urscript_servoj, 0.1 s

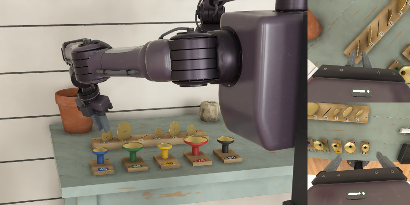R joints 126 14 -116 88 -76 36 160, 509 -55 234, 0 0 -100, 0 -100 0, 110. L joints 81 30 -79 41 -72 10 40, 689 233 71, 21 -38 -90, -87 -50 1, 20. Torso joints 703. Camera -846 695 544, 90 -37 -24, -38 -92 0
servoj([2.2078, 0.2459, -2.0293, 1.5307, -1.3179, 0.6215, 2.7926]) # right
rq_move(0) # right
servoj([1.4177, 0.5223, -1.3875, 0.7161, -1.2530, 0.1768, 0.7029]) # left
rq_move(209) # left
set_torso([0.703])

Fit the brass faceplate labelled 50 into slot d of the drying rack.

servoj([2.2081, 0.2461, -2.0286, 1.5320, -1.3181, 0.6212, 2.7936]) # right
servoj([1.3931, 0.4862, -1.3969, 0.6715, -1.2184, 0.1795, 0.6891]) # left
